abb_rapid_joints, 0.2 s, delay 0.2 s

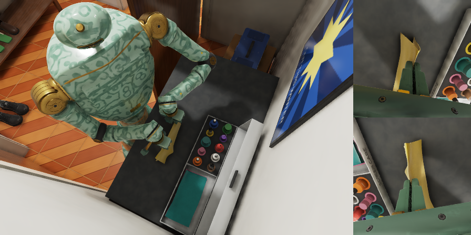R joints 15 -4 -40 107 63 -147 -13, 344 -8 122, 12 6 -99, -90 -41 -13, 2. L joints 40 34 -76 128 85 -128 62, 284 122 122, 11 5 -99, 90 41 12, 2. Torso joints 478. Base. Camera 657 -117 1299, -30 20 -93, 65 76 -5
T_ROB_R: MoveAbsJ [14.9,-4.4,-40.2,107.1,62.7,-147.1,-13.0], vmax, fine, tool0;
T_ROB_R: g_MoveTo 2.2;
T_ROB_L: MoveAbsJ [40.1,34.3,-75.7,127.5,84.7,-128.0,62.4], vmax, fine, tool0;
T_ROB_L: g_MoveTo 2.2;
Set_torso [478.1];
Set_base [0.0,0.0,0.0];

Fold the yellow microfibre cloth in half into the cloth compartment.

T_ROB_R: MoveAbsJ [17.7,-1.8,-31.6,113.1,69.3,-152.6,-16.0], vmax, fine, tool0;
T_ROB_R: g_MoveTo 3.2;
T_ROB_L: MoveAbsJ [50.5,23.4,-78.0,121.6,95.0,-138.8,74.0], vmax, fine, tool0;
T_ROB_L: g_MoveTo 3.1;
